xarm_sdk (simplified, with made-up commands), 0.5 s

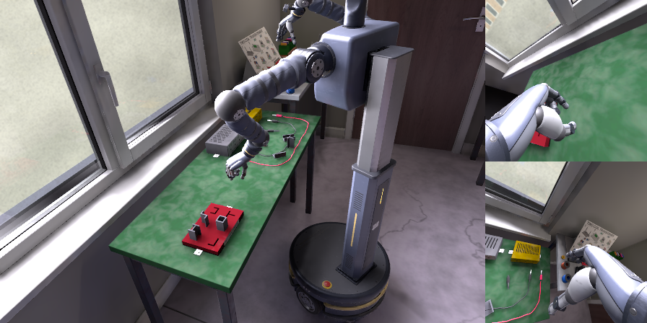R 556 -166 500, 0 0 -100, 100 0 0, 96, tips 15 -12 123, 21 106 124, 4 106 125, -13 107 122, -28 104 102. L 252 440 94, 4 0 -100, -56 -83 -2, 18, tips 15 -24 124, 15 -70 125, 6 -43 74, -10 -41 66, -21 -39 59. Base. Camera -670 1060 892, 68 -49 -55, -62 -78 -8
right.set_servo_cartesian([555.7, -165.9, 500.1, -180.0, 0.0, 90.0])
right.set_gripper_position(850)
right.move_thumb(14.9, -12.0, 123.1)
right.move_index(21.1, 105.6, 124.2)
right.move_middle(3.9, 106.3, 125.3)
right.move_ring(-12.5, 106.7, 121.6)
right.move_little(-28.1, 104.4, 102.2)
left.set_servo_cartesian([252.4, 440.3, 93.7, -178.6, -1.8, -33.9])
left.set_gripper_position(158)
left.move_thumb(15.2, -23.6, 124.2)
left.move_index(15.3, -69.6, 125.2)
left.move_middle(5.7, -43.2, 73.8)
left.move_ring(-10.1, -40.6, 65.7)
left.move_little(-21.4, -38.8, 59.1)
base.move(0.0, 0.0, 0.0)

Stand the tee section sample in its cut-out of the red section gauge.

right.set_servo_cartesian([555.8, -166.0, 500.0, -180.0, 0.0, 90.0])
left.set_servo_cartesian([286.5, 322.6, 93.8, -178.9, -1.2, -44.3])
left.set_gripper_position(117)
left.move_thumb(15.3, -26.2, 124.2)
left.move_index(14.9, -66.7, 125.1)
left.move_middle(6.0, -43.1, 74.8)
left.move_ring(-10.0, -40.4, 65.8)
left.move_little(-21.5, -39.2, 59.8)
